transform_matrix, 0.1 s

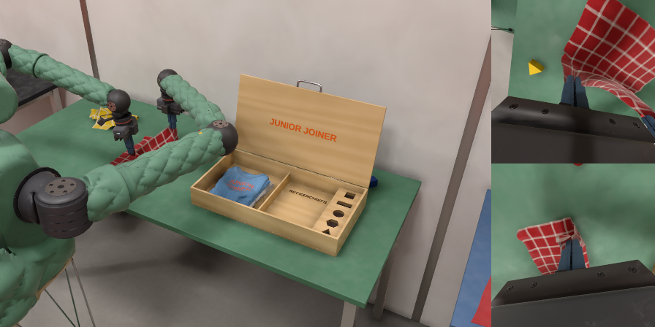R 871 55 119, 0 0 -100, 4 -100 0, 1. L 624 62 129, 3 -10 -99, 95 30 0, 2. Base. Camera -533 -1170 1172, 70 43 -56, 52 -85 0
right matrix: 0.999 0.040 0.000 0.871 0.040 -0.999 -0.003 0.055 0.000 0.003 -1.000 0.119; gripper: 0.001
left matrix: -0.302 0.953 0.034 0.624 0.948 0.304 -0.097 0.062 -0.103 0.003 -0.995 0.129; gripper: 0.002
base: 0.000 0.000 0.000

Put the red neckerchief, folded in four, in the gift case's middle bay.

right matrix: 0.999 0.039 0.001 0.869 0.039 -0.999 -0.003 0.076 0.001 0.003 -1.000 0.117
left matrix: -0.341 0.938 0.055 0.621 0.927 0.346 -0.142 0.084 -0.153 0.002 -0.988 0.128; gripper: 0.004
